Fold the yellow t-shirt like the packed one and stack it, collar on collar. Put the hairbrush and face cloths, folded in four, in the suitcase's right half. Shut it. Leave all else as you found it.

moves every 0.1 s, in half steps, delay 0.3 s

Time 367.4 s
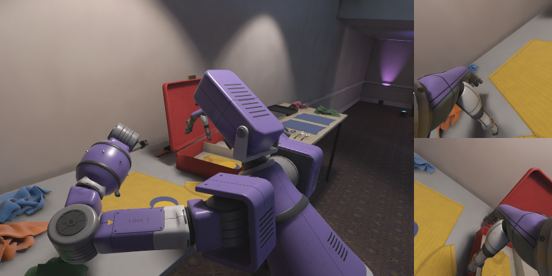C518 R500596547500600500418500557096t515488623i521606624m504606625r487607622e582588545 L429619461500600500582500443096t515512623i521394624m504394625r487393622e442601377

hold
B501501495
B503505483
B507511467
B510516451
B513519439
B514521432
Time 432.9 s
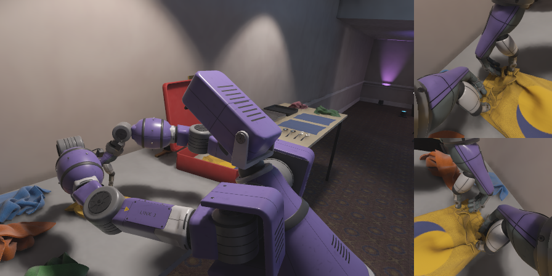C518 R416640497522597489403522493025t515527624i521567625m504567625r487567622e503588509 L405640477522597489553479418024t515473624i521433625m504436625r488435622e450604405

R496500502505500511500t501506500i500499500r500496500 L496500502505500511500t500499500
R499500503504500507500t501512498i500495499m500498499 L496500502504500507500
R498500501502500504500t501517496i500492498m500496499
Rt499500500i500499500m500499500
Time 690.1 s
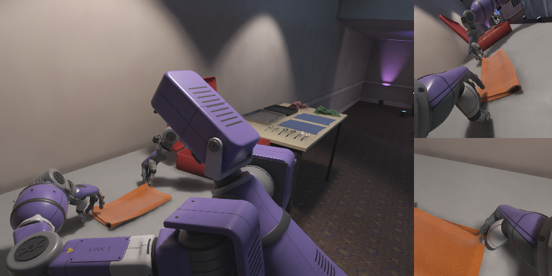C518 R453644520503585447426537556000t513541622i521556625m503557625r487558622e545594525 L417645462508597521465523409032t508486624i521416625m505462605r487426622e431608363

R499498503t500497500i500503501m500503500r500505500 L500498500t507499501i500506500m499476516r500495500
R500494504501500502500t500497500i500503500m500504500r500505500 L500490500498502501500t507500501i500505500m499461520r500494500
R499490507504500505500t500497500i500503500 L500482500496504500500t505500500
R499484512509498505500 L503472501494504501500m500480505
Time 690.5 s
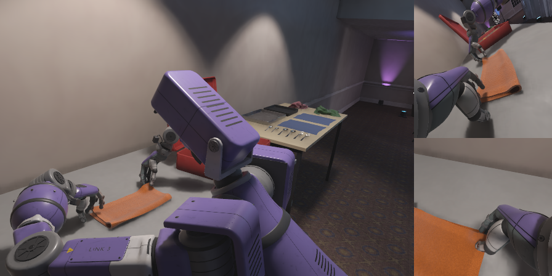C518 R453644520503585447426537556023t515527624i521566625m504565626r487565622e545594525 L417645462508597521465523409032t508486624i521416625m505462606r487426622e431608363

R499480512512498505500 L503468501493506504500
R502476508513498505500 L506466504491510504500
R504476505516498505500 L512470505489512505500
R504476500516496505500 L517472507491512504500e498468523
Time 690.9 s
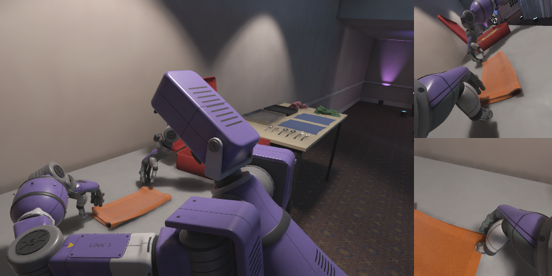C518 R453641522501587451425533557029t515525624i521569625m504569625r487569622e546594525 L418640462508598518463519409049t515485624i521421625m504423625r487420622e430606365

R504478500515496504500 L522476509491512504500
R504480498513498503500 L523480511493510504500
R505484497510498502500 L521486512495508503500
R505488497510498502500 L517490507495506503500
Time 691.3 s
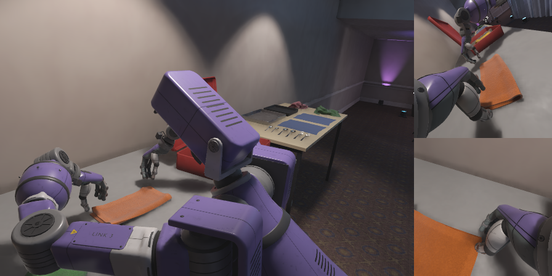C518 R453637523498592461422523558030t515525624i521569625m504569625r487569622e548593525 L420634462505599511455512412050t515485624i521421625m504421625r487420622e430600369

R504492498 L513492505496504502500
L506496504
L501500502500502500500
hold
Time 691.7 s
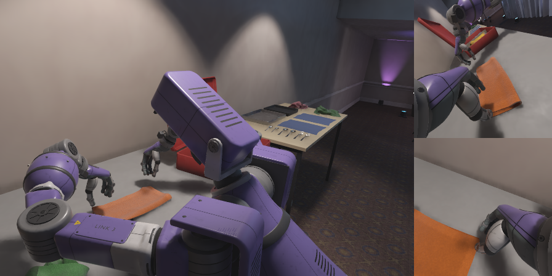C518 R454634523497595468421518559030t515525624i521569625m504569625r487569622e550592525 L424631464503600506449507414050t515485624i521421625m504421625r487420622e430596373

hold
R504494498503494501500 L508500507
R507486496505486502500 L517502516498502501500
R512476497509478505500 L527504527
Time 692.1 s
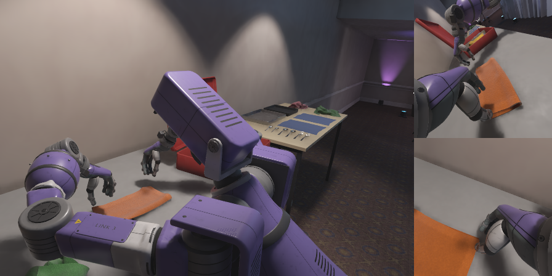C518 R454633523497595468421518559030t515525624i521569625m504569625r487569622e550592525 L425631464503600506448507415050t515485624i521421625m504421625r487420622e430596374

R516472497511474504500 L529506532496504502500
R520470495511472504500 L529508532496504502500
R520472495512470505500 L528508531496504502500
R519472493512470505500 L528510529497504504500
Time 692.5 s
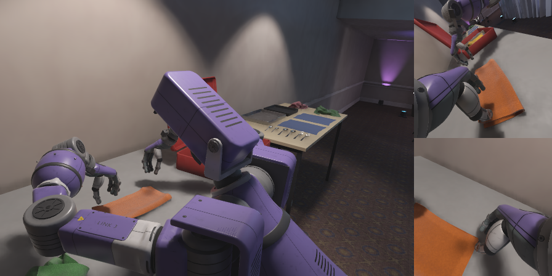C518 R456630523499596473415513551030t515525624i521569625m504569625r487569622e552591525 L429631468503600505447506415050t515485624i521421625m504421625r487420622e431596377

R519474493511472504500 L527510527e508494525
R520472495511472504500 L523512524498502501500
R520474495509472505500 L522510523496502502500
R522474494507470505500 L522514523496502502500
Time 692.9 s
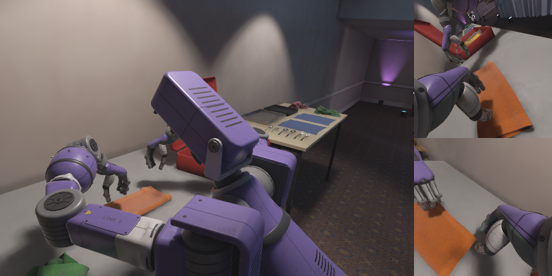C518 R460624522500598481405507532030t515525624i521569625m504569625r487569622e556591524 L435633475501600502445502417050t515485624i521421625m504421625r487420622e433596384

R523474493507470505500 L520514523499502503500
R523474493508470507500 L520518522499502503500
R523474493508470507500 L519518520496502502500
R522476494505470506500 L518518518496504502500
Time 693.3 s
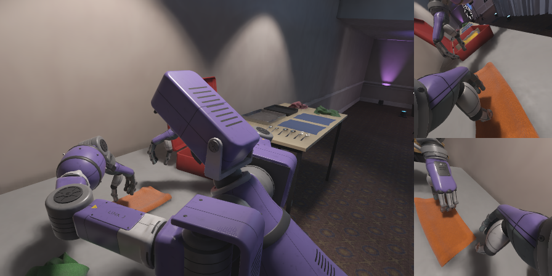C518 R465618521500599488401502511030t515525624i521569625m504569625r487569622e560590524 L439636480500600500444500417050t515485624i521421625m504421625r487420622e435595389

R522478494507470505500 L513518514
R522480494507470505500 L509520509498502501500
R522482491505470506500 L504522505
R522484494503470505500 L504522503
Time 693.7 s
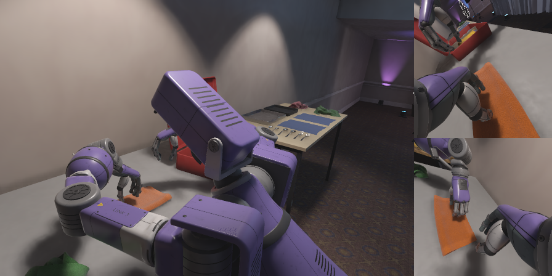C518 R469613520497600493401496489030t515525624i521569625m504569625r487569622e564590523 L443640484499600498442497419050t515485624i521421625m504421625r487420622e437597394

R520486495502470504500 L501522502
R518488496502472504500 L501520502
R518488496502474504500 L500522500
R514492497501478502500 L500516500e499500498
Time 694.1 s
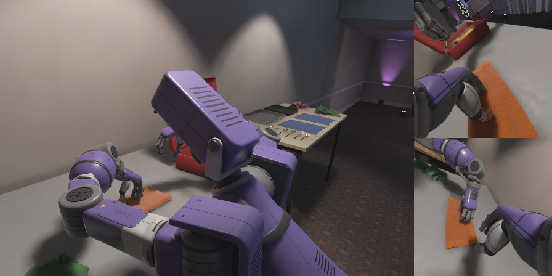C518 R474609518494600496406493468030t515525624i521569625m504569625r487569622e567590522 L444644484498600497441497419050t515485624i521421625m504421625r487420622e438599396

R508496498501484502500 L500512500e499498498
R504498498 Li501500500m500499500
hold
Lt501500500
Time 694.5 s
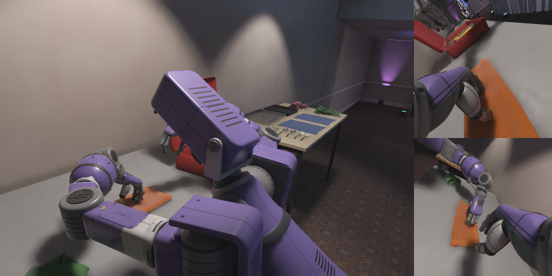C518 R477607517493600496413491451030t515525624i521569625m504569625r487569622e567590522 L444648485499600497441497419049t515486624i521421625m504421625r487420622e439601396

Lm499498501
Lt500497500i500503500m499501501r500503500
Lt500495500i500505500m500504500r500505500
Lm500505500r500506500
Lt500496500i500505500m500505500r500506500
Lt500496500i500505500m500504500r500506500
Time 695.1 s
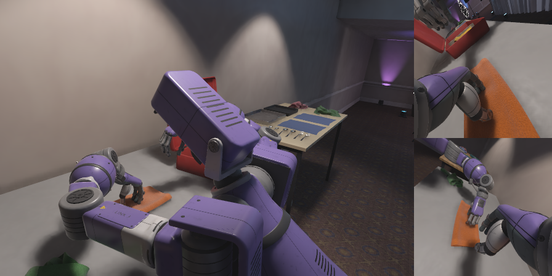C518 R477607517492600496414491450030t515525624i521569625m504569625r487569622e567590522 L444648485499600498442498419048t515485624i521422625m504422625r487422622e438600396

Lt500496500i500505500m500504500r500506500
Lt500496500i500505500m500504500r500506500
Lt500496500i500505500m500504500r500506500
Lt500495500i500505500m500504500r500506500
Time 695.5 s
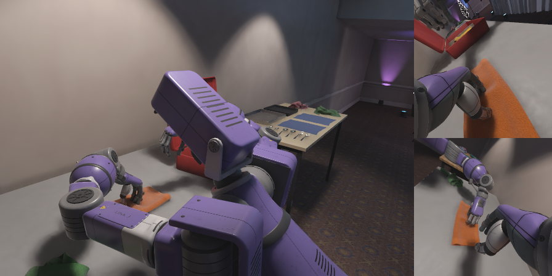C518 R477607517492600496414491450030t515525624i521569625m504569625r487569622e567590522 L444648485499600498441498419039t515481624i521427625m504428625r487429622e439600396

Lt500495500i500505500m500504501r500506499
Lt500494500i500505500m500504501r500506499
Lt500494500i500505500m500504500r500506500
Lt500494500i500506500m500505500r500505500
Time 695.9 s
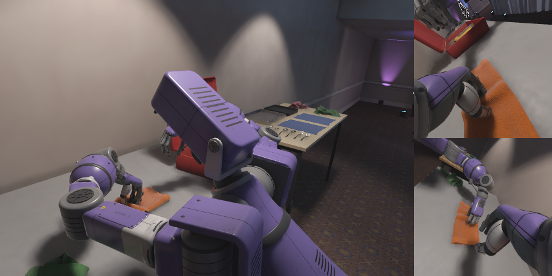C518 R477607517492600496414491450030t515525624i521569625m504569625r487569622e567590522 L444648485499600498441498419031t515478625i521432625m504432625r487437622e439600396

Lt500493500i500506500m500505500r500505500
Lt500493499i500506499m500504500r500506500
Lt500492499i500506500m500505500r500505500
L499508498498500501500t500492499i500506500r500506500
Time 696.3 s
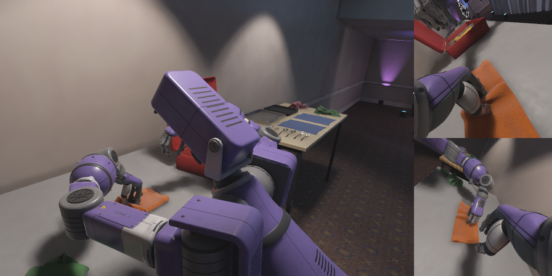C518 R477607517492600496414491450030t515525624i521569625m504569625r487569622e567590522 L444648485499600498441497419021t515473625i521438626m504437625r487444622e438600396

Lt500497499i500506500m500504500r500505500
L499508498i500507499m500505500
Li500508499
Li500508499m500505500
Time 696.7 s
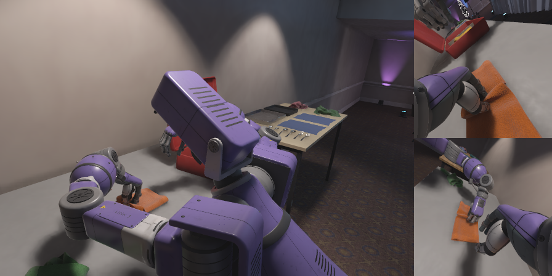C518 R477607517492600496414491450030t515525624i521569625m504569625r487569622e567590522 L444648485498600498442497419012t515469625i521443626m504442625r487450622e439600396

Li500503499m500505500
Li500501499m500505500
Lm500506500
Lt501487497i499507497m500503498
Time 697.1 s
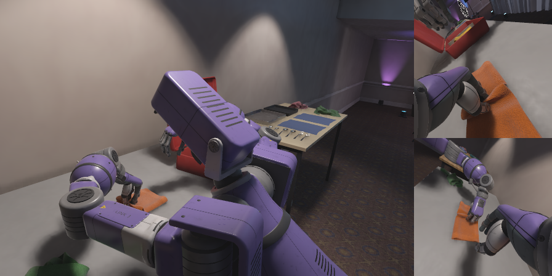C518 R477607517492600496414491450030t515525624i521569625m504569625r487569622e567590522 L444648485498600498442497419009t515472625i521448626m504447625r487453622e439600396

Lt503470489i498517493m500507495
Lt506456478i497526487m501511492
Lt507454475i497529485m501513492
hold
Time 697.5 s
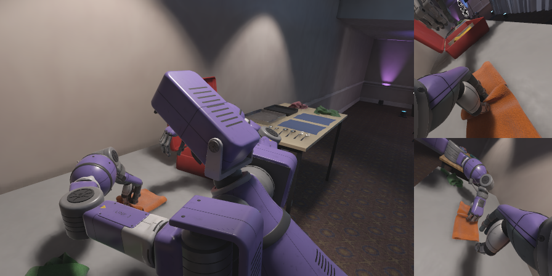C518 R477607517492600496414491450030t515525624i521569625m504569625r487569622e567590522 L444648485498600498441497419007t514470624i521448626m504449626r487453622e439600396

Li496530484m501514492
Lt507456474m499515492
Lt507455474i496531483
Lm502516492
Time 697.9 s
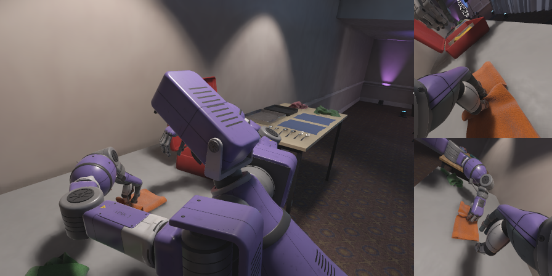C518 R477607517492600496414491450030t515525624i521569625m504569625r487569622e567590522 L444647485498600498442497419002t514466624i521448626m507449625r487453622e439600396

L499506498
L498492496t508454474
L498474496
L497448499502500499500
L498430501t508454473m503516491
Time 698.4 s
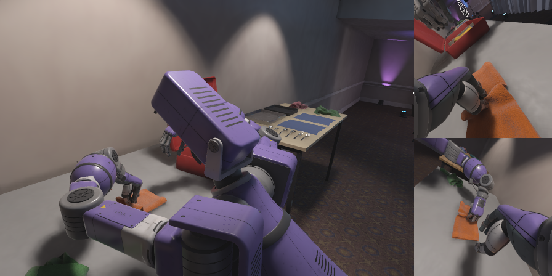C518 R477607517492600496414491450030t515525624i521569625m504569625r487569622e567590522 L444647485498600498442497419002t514466624i521449626m503450625r487453622e439600396

L499426498
L498424496502500499500
L496426491502496499500e496458491
L490428485502494499500m503516491e494456483
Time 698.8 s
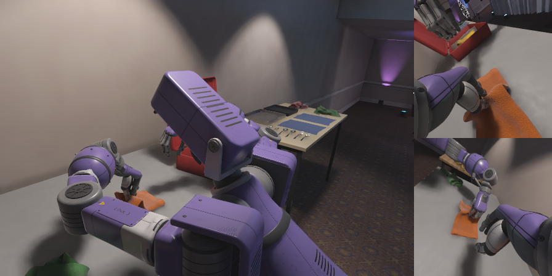C518 R477607517492600496414491450030t515525624i521569625m504569625r487569622e567590522 L444638484499600498442498419001t514466624i521449626m503450626r487453622e438596395

L487430478500494500500
L483432470499494498500
L481436465501494497500
L479442461502492499500t508453473
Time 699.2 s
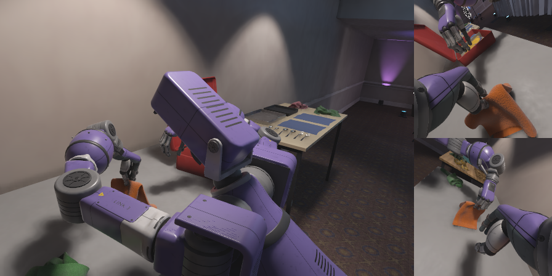C518 R477607517492600496414491450030t515525624i521569625m504569625r487569622e567590522 L443622483499600499443499418001t514466624i521449626m503450626r487453622e437587394

L478446455500490500500
L476452452500490500500e489474454
Re500496500 L474454446500490500500e486474449
L474462442499490498500e489482450
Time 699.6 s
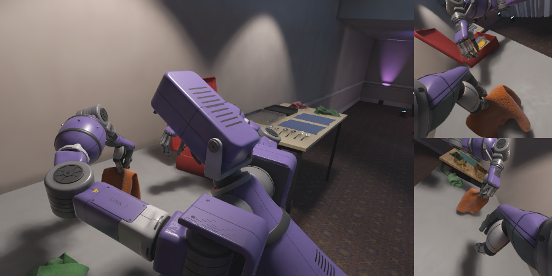C518 R477607517492600496414491450030t515525624i521569625m504569625r487569622e567590522 L439608476500600500448500415001t514466624i522449626m503450626r487453622e435581387

L474464437499490498500e491486444
L473472435500490500500e491488444
L475472435498490501500
L474476433498490501500
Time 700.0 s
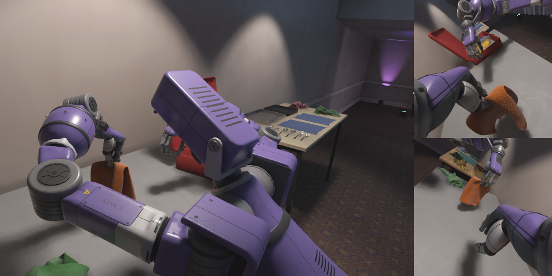C518 R477607517492600496414491450030t515525624i521569625m504569625r487569622e567589522 L434599465500600500454500411001t513466624i522449626m503450626r487453622e433576377

L474482433500490500500
L474488433499490498500
L475490430499490498500
L475492430500490500500e505496437
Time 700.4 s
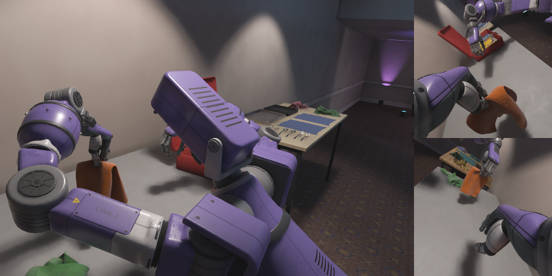C518 R477607517492600496414491450030t515525624i521569625m504569625r487569622e567589522 L428593451499600500461500408001t513466624i522449626m503450626r487453622e431575365

Re498498501 L475494430500488500500
L476494429498488501500
L476494429498490501500
L476498429499490498500
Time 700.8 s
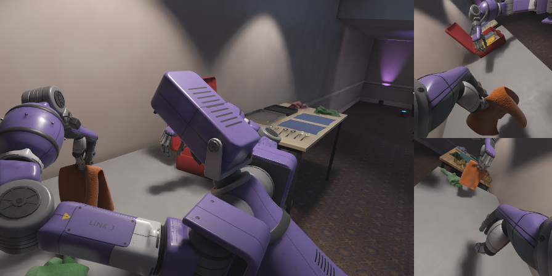C518 R477607517492600496414491450030t515525624i521569625m504569625r487569622e567590522 L423591436500600500468500405001t513466624i522449626m503450626r487453622e431575351

L477496435499490498500
L480498441500490500500m503517490
L486498453
L490500467498496501500
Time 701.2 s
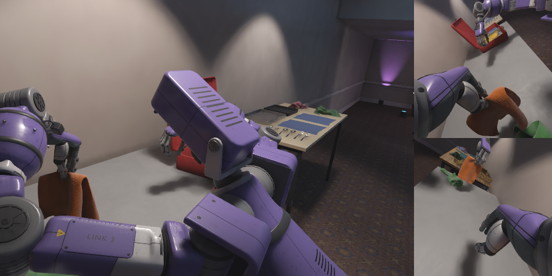C518 R477607517492600496414491450030t515525624i521569625m504569625r487569622e567589522 L417590421500600500476500403001t512466624i522449626m503450627r487453622e433576339

L495500485
L497500495m503517490
hold
hold
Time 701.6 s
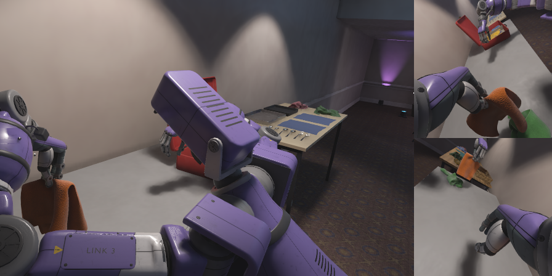C518 R477607517492600496414491450030t515525624i521569625m504569625r487569622e567589522 L414590411500600500481500402001t512466624i522449626m503450626r487453622e436578331

hold
hold
hold
hold
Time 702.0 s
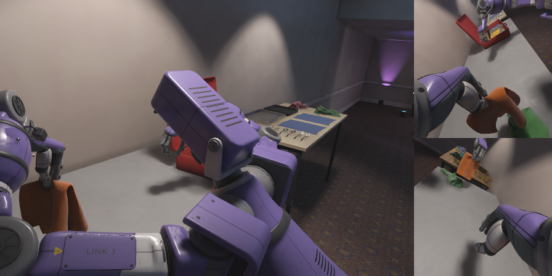C518 R477607517492600496414491450030t515525624i521569625m504569625r487569622e567589522 L414590410500600500481500402001t512465624i522449626m504450627r487453622e436578331

hold
hold
hold
hold
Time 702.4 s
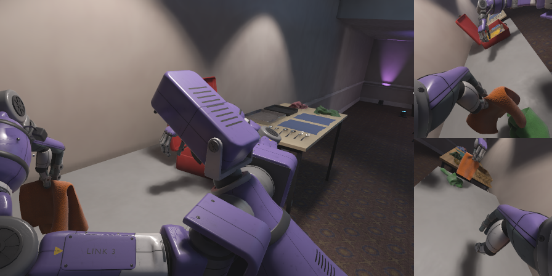C518 R477607517492600496414491450030t515525624i521569625m504569625r487569622e567589522 L414590410500600500481500402001t512465624i522449626m504450627r487453622e436578331

hold
hold
hold
hold
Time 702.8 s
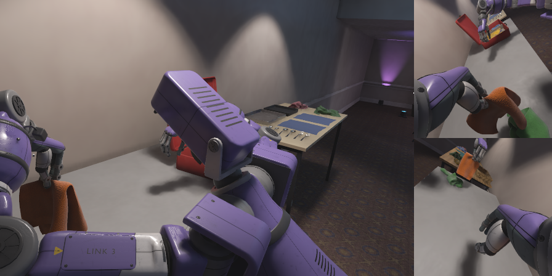C518 R477607517492600496414491450030t515525624i521569625m504569625r487569622e567589522 L414590410500600500481500402001t512465624i522449626m504450627r487453622e436578331

hold
hold
hold
hold
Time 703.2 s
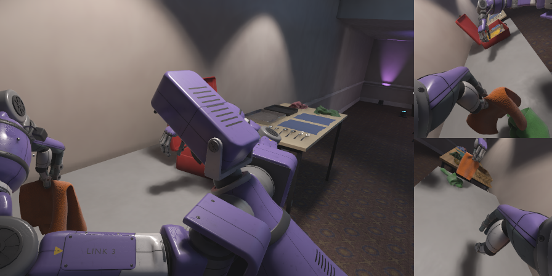C518 R477607517492600496414491450030t515525624i521569625m504569625r487569622e567589522 L414590410500600500481500402001t512465624i522449626m504450627r487453622e436578331

hold
hold
hold
B500498500
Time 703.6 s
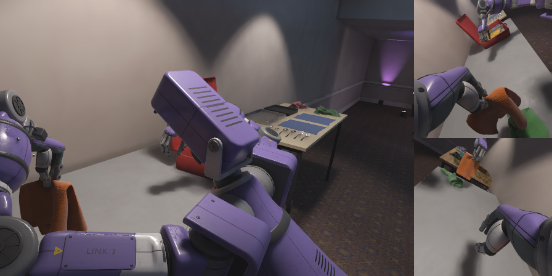C518 R477607517492600496414491450030t515525624i521569625m504569625r487569622e567589522 L414590410500600500481500402001t512465624i522449626m504450627r487453622e436578331

B500496499
B500494498
B500492498
B500490498
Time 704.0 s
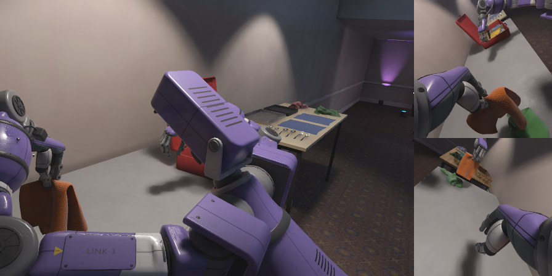C518 R477607517492600496414491450030t515525624i521569625m504569625r487569622e567589522 L414590410500600500481500402001t512465624i522449626m504450627r487453622e436578331

B500488498
B501487497
B501485496
B500483496
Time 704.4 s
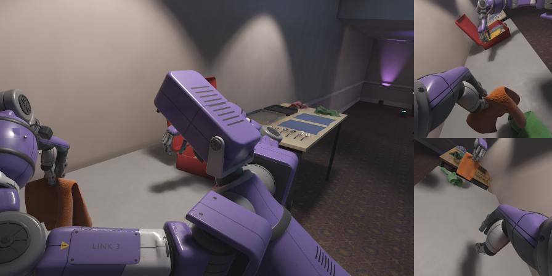C518 R479607521492600496414491450030t515525624i521569625m504569625r487569622e569589525 L415590414500600500480500402001t512465624i522449626m504450627r487453622e437578335

B500481496
L503498501 B500480496
B500478495
B501476494
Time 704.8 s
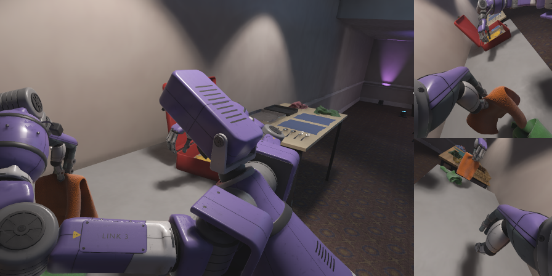C518 R483607527492600496413491451030t515525624i521569625m504569625r487569622e573589531 L418590421500600500479500402001t512465624i522449626m504450627r487453622e439578342

B501475494
B500474494
B500472494
B501470493
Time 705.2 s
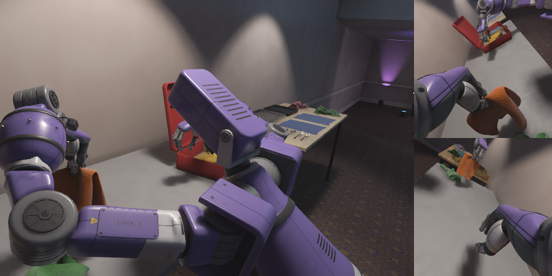C518 R489607536492600496412491453030t515525624i521569625m504569625r487569622e579589539 L422590431500600500478500402001t512465624i522449626m504450627r487453622e442578352

B501469493
B500468493
B500466493
B500466492
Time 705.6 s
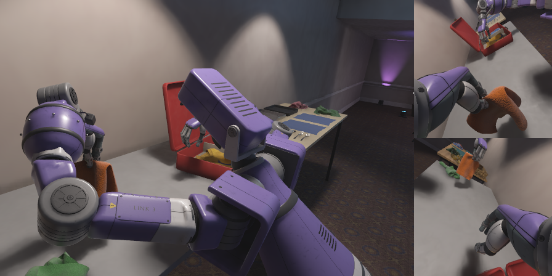C518 R496607548492600496412491454030t515525624i521569625m504569625r487569622e586589549 L428589444500600500476500403001t512465624i522449626m504450627r487453622e446578364

B501465492
B501464492
B501462492
B500461491
